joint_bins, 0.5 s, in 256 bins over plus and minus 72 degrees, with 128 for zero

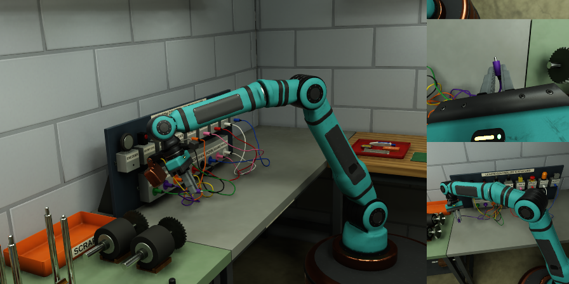R joints -64 24 77 15 99 37, 340 707 137, -38 -19 -90, -46 89 0, 14. Camera -695 1761 668, 64 -72 -25, -75 -65 -5

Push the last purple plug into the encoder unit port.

125 135 111 95 143 50 0
